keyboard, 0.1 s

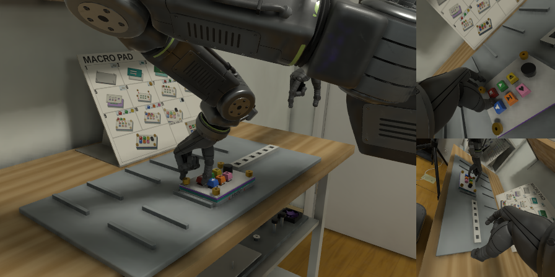R 256 207 995, 0 100 0, -95 0 -30, 40, tips 12 3 104, 12 75 105, 5 37 62, -8 34 55, -18 32 50. L -11 313 722, 9 99 -7, 80 -11 -59, 22, tips 15 -27 104, 17 -86 105, 6 -37 54, -8 -34 50, -18 -32 46. Base. Camera 361, 1 30 95, 100 -3 0

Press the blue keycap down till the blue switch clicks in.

L> a1 s1 x1
